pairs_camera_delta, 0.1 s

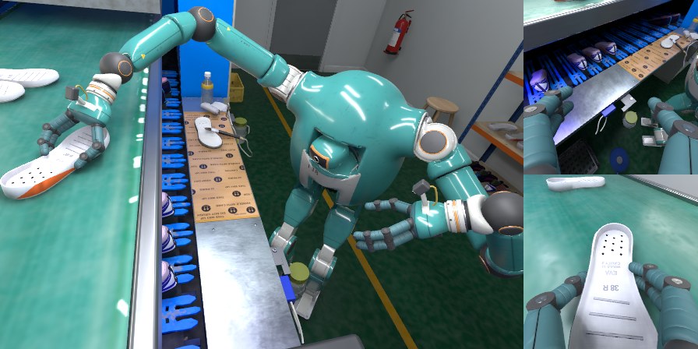R -422 -39 645, -35 90 -28, -94 -34 7, 57, tips 0 -39 145, 12 33 146, -12 38 147. L 225 101 646, -83 15 54, 43 -46 78, 107, tips 0 63 145, 12 -61 147, -12 -62 146. Camera 761, 14 -77 -63

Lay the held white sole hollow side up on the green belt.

R: position x=+0 y=+4 z=+4 rotation rx=-0.3 ry=-1.2 rz=+0.6 grip=-15 thumb thumb_x=+0 thumb_y=+16 thumb_z=-3 index index_x=+0 index_y=-9 index_z=-2 middle middle_x=+0 middle_y=-17 middle_z=-3 | L: position x=+0 y=+0 z=+0 grip=+1 thumb thumb_x=+0 thumb_y=+0 thumb_z=+0 index index_x=+0 index_y=+0 index_z=+0 middle middle_x=+0 middle_y=+0 middle_z=+0
